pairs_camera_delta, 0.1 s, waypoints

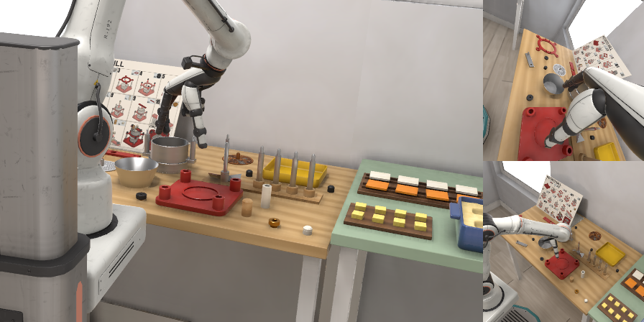R -152 -68 1586, -7 96 29, -69 -25 68, 136, tips 21 -14 176, 33 147 178, 9 147 178, -14 57 94, -30 55 85. Base. Camera 596, 8 -95 -30

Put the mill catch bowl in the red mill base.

position x=-25 y=+0 z=+18 rotation rx=+0.8 ry=-3.8 rz=-0.3 thumb thumb_x=+0 thumb_y=+0 thumb_z=+0 index index_x=+0 index_y=+0 index_z=+0 middle middle_x=+0 middle_y=+0 middle_z=+0 ring ring_x=+0 ring_y=+0 ring_z=+0 little little_x=+0 little_y=+0 little_z=+1 | base forward=+0 left=+1 turn_left=+0.0
